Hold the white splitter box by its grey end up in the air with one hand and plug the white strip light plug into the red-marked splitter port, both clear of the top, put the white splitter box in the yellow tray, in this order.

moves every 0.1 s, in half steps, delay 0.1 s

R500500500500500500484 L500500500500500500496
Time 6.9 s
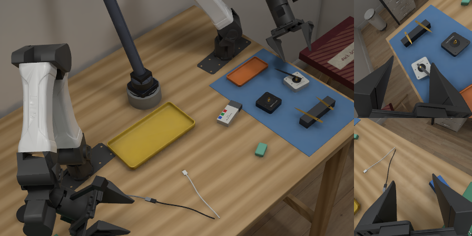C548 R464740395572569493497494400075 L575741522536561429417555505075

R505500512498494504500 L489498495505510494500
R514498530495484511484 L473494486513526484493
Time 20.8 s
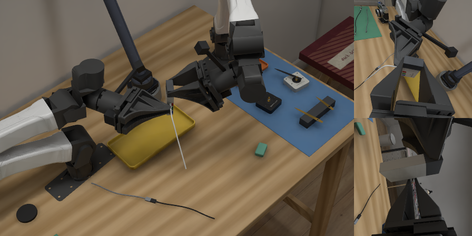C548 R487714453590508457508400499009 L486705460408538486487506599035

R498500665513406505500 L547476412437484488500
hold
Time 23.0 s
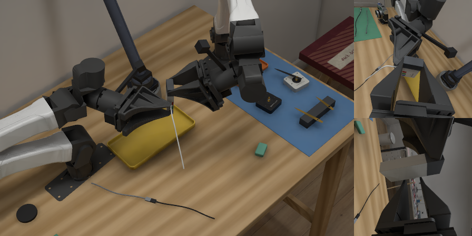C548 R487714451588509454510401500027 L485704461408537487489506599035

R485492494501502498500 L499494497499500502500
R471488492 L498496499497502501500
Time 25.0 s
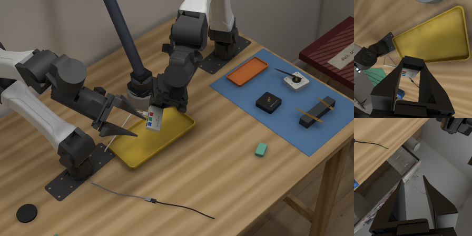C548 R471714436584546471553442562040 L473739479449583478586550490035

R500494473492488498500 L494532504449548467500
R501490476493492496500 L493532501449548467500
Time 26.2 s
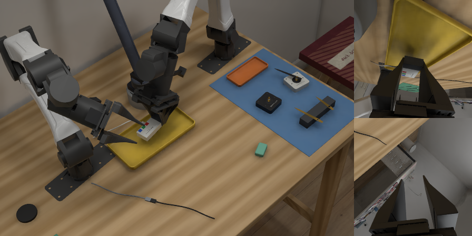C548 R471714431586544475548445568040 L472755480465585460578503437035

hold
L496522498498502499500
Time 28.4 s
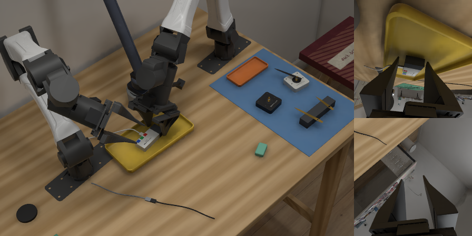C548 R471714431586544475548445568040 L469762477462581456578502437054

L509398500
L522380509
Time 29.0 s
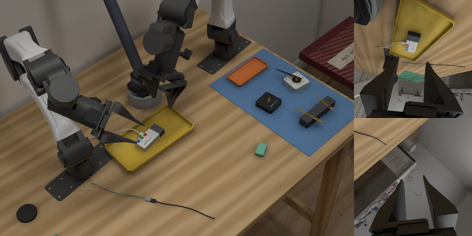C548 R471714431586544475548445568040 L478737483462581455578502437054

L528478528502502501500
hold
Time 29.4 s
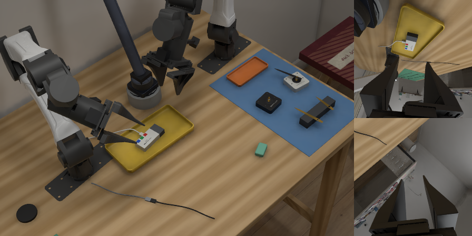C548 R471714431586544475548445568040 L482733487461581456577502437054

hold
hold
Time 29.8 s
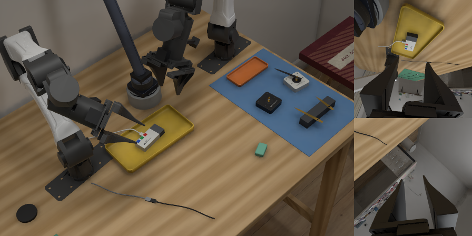C548 R471714431586544475548445568040 L482733487461581456577502437054

hold
hold
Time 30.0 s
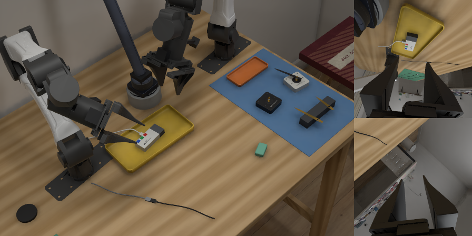C548 R471714431586544475548445568040 L482733487461581456577502437054

hold
hold
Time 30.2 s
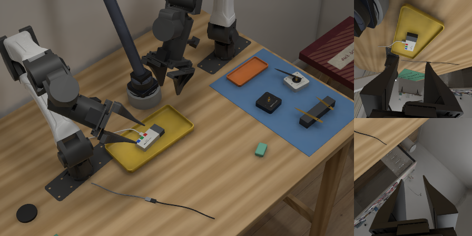C548 R471714431586544475548445568040 L482733487461581456577502437054

done
